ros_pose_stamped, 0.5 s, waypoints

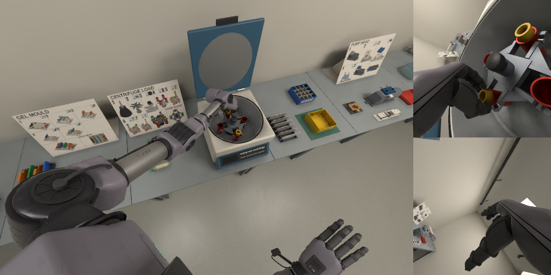R 414 -302 393, 87 -42 -24, 41 38 83, 96, tips 15 -12 123, 26 105 124, 5 106 125, -16 106 122, -40 102 103. L 707 316 165, 21 22 -95, -71 71 1, 34, tips 15 -22 124, 23 -72 126, 5 -71 125, -11 -41 63, -27 -38 57. Base. Camera 205 42 930, 32 29 -90, 68 -73 0
right_pose: {position: {x: 0.4138, y: -0.3015, z: 0.3933}, orientation: {x: 0.531, y: 0.582, z: 0.174, w: 0.591}}
right_gripper: {position: 0.0960}
right_thumb: {thumb_x: 0.0150, thumb_y: -0.0121, thumb_z: 0.1231}
right_index: {index_x: 0.0259, index_y: 0.1054, index_z: 0.1244}
right_middle: {middle_x: 0.0050, middle_y: 0.1064, middle_z: 0.1253}
right_ring: {ring_x: -0.0161, ring_y: 0.1062, ring_z: 0.1217}
right_little: {little_x: -0.0397, little_y: 0.1020, little_z: 0.1032}
left_pose: {position: {x: 0.7070, y: 0.3156, z: 0.1649}, orientation: {x: -0.377, y: 0.913, z: 0.064, w: 0.143}}
left_gripper: {position: 0.0345}
left_thumb: {thumb_x: 0.0149, thumb_y: -0.0220, thumb_z: 0.1242}
left_index: {index_x: 0.0227, index_y: -0.0718, index_z: 0.1257}
left_middle: {middle_x: 0.0050, middle_y: -0.0711, middle_z: 0.1253}
left_ring: {ring_x: -0.0114, ring_y: -0.0407, ring_z: 0.0629}
left_little: {little_x: -0.0273, little_y: -0.0385, little_z: 0.0570}
base: {forward: 0.0000, left: 0.0000, turn_left: 0.000}

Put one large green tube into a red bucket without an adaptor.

right_ring: {ring_x: -0.0161, ring_y: 0.1062, ring_z: 0.1218}
left_pose: {position: {x: 0.7075, y: 0.3160, z: 0.1820}, orientation: {x: -0.375, y: 0.914, z: 0.064, w: 0.145}}
left_gripper: {position: 0.0359}
left_thumb: {thumb_x: 0.0150, thumb_y: -0.0210, thumb_z: 0.1242}
left_index: {index_x: 0.0226, index_y: -0.0726, index_z: 0.1257}
left_middle: {middle_x: 0.0050, middle_y: -0.0727, middle_z: 0.1253}
left_ring: {ring_x: -0.0115, ring_y: -0.0404, ring_z: 0.0657}
left_little: {little_x: -0.0275, little_y: -0.0382, little_z: 0.0583}
base: {forward: 0.0001, left: -0.0001, turn_left: 0.000}
